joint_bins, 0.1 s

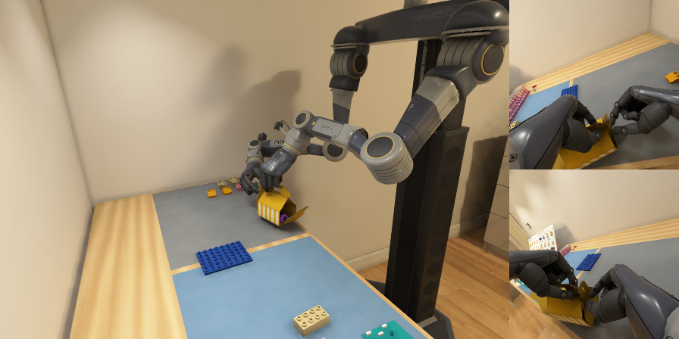R joints -7 15 46 74 57 -95 -27, 453 -162 856, -18 86 -47, 98 20 0, 0, tips 14 37 124, 16 56 125, 6 43 74, -9 40 66, -21 39 60. L joints -4 49 -80 84 11 -87 101, 445 -122 881, 3 -23 -97, -97 -23 2, 0, tips 15 -39 123, 16 -55 124, 6 -45 66, -10 -42 59, -22 -41 53. Torso joints 628. Base. Camera 824 698 1263, -35 -88 -33, -92 39 -5

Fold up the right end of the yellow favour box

128 128 128 128 128 128 128 0 128 128 128 128 128 128 128 128 128 128 128 128 128 128 128 128 127 126 130 125 127 130 0 128 128 128 128 128 128 128 128 128 128 128 128 128 128 128 128 128 128 128
